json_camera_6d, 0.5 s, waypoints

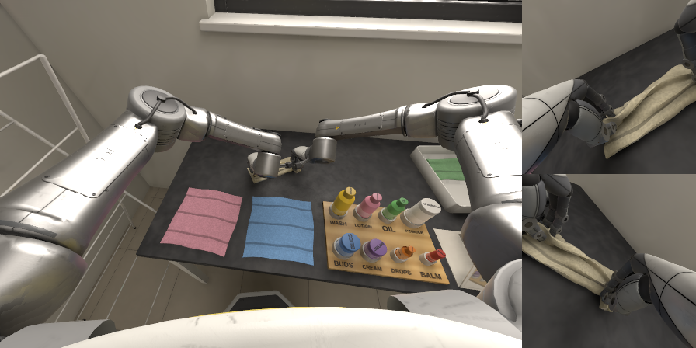R 158 -25 857, 1 61 79, -33 -74 58, 0, tips 19 53 131, 24 60 136, 6 62 136, -11 55 132. L -10 -9 840, -4 53 85, 35 80 -49, 2, tips 18 -48 131, 24 -66 136, 6 -65 135, -11 -64 132. Base. Head -4 52. Camera 693, 0 -61 -79
{"right": {"position": [0.158, -0.025, 0.857], "rotation": [-0.944, 0.265, -0.199, -0.331, -0.744, 0.581], "gripper": 0.000, "thumb": [0.019, 0.053, 0.131], "index": [0.024, 0.060, 0.136], "middle": [0.006, 0.062, 0.136], "ring": [-0.011, 0.055, 0.132]}, "left": {"position": [-0.010, -0.009, 0.840], "rotation": [0.936, -0.279, 0.215, 0.351, 0.800, -0.487], "gripper": 0.002, "thumb": [0.018, -0.048, 0.131], "index": [0.024, -0.066, 0.136], "middle": [0.006, -0.065, 0.135], "ring": [-0.011, -0.064, 0.132]}, "base": [0.000, 0.000, 0.000], "head": [-0.069, 0.908]}

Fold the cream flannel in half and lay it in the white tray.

{"right": {"position": [0.158, -0.025, 0.857], "rotation": [-0.943, 0.265, -0.199, -0.331, -0.742, 0.582], "gripper": 0.000, "thumb": [0.021, 0.076, 0.119], "index": [0.022, 0.040, 0.126], "middle": [0.006, 0.051, 0.130], "ring": [-0.011, 0.055, 0.132]}, "left": {"position": [-0.013, -0.017, 0.843], "rotation": [0.938, -0.272, 0.214, 0.344, 0.799, -0.494], "gripper": 0.045, "thumb": [0.013, -0.019, 0.134], "index": [0.025, -0.081, 0.135], "middle": [0.007, -0.082, 0.135], "ring": [-0.011, -0.081, 0.131]}, "base": [0.000, 0.000, 0.000], "head": [-0.069, 0.908]}
